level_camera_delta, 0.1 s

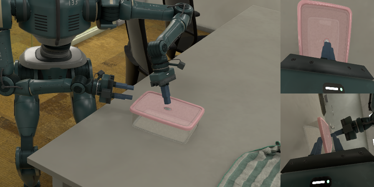R 36 859 1529, 100 5 -6, 5 -100 -3, 35. L 182 845 1461, 28 91 -30, -59 -9 -80, 0. Camera 959, 4 49 87, 100 -9 0

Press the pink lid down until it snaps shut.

R500500500 L501515498500500500500
